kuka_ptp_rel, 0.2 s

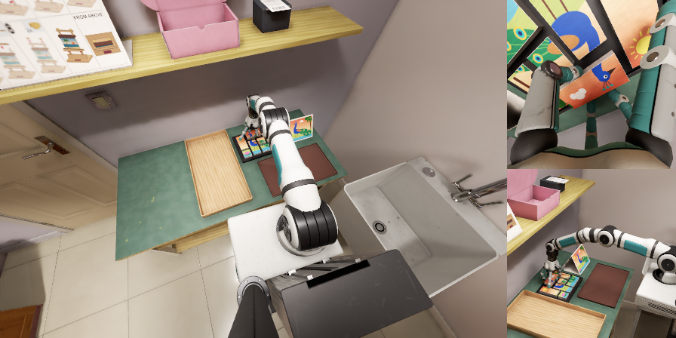R joints 4 81 42 0 56 -10, 781 -53 55, 2 0 -100, 99 10 2, 56, tips 0 -35 147, 110 -36 132, 21 29 147, -22 30 147, -109 -36 133. Torso joints 809. Base. Camera 8 168 938, 48 -14 -87, -27 -96 0

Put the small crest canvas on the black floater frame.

PTP_REL {A1 -0.08, A2 0.71, A3 -0.04, A4 -0.19, A5 -1.10, A6 0.69}
GRIP(40.8)
